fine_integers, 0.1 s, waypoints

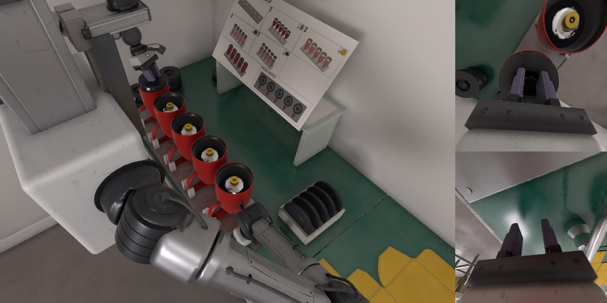R 280 -240 801, 0 0 -100, 99 -15 0, 36. L 345 476 1000, 15 -34 -93, -91 -42 0, 25. Base. Camera 19 -471 1691, 38 50 -78, 80 -59 0
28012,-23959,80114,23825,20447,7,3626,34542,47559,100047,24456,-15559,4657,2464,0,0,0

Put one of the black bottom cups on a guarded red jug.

28004,-23965,80112,23824,20448,6,3626,34334,47928,98270,24274,-15416,5063,19,2,12,1
